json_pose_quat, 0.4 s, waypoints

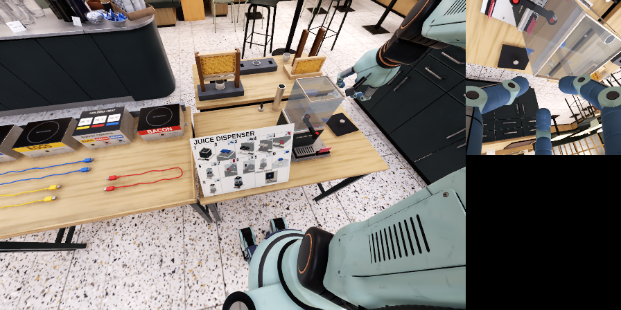R 407 -265 421, 45 -27 -85, 89 6 45, 38, tips 0 -26 147, 23 14 147, -23 14 147. Base. Camera 40 197 739, 50 -10 -86, -19 -98 0
{"arm": {"position": [0.407, -0.265, 0.421], "rotation": [0.263, 0.682, 0.680, 0.064], "gripper": 0.038, "thumb": [0.000, -0.026, 0.147], "index": [0.023, 0.014, 0.147], "middle": [-0.023, 0.014, 0.147]}, "base": [0.000, 0.000, 0.000]}

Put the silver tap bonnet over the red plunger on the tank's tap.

{"arm": {"position": [0.406, -0.265, 0.421], "rotation": [0.260, 0.682, 0.681, 0.062], "index": [0.023, 0.013, 0.147], "middle": [-0.023, 0.013, 0.147]}, "base": [0.010, -0.016, 0.000]}
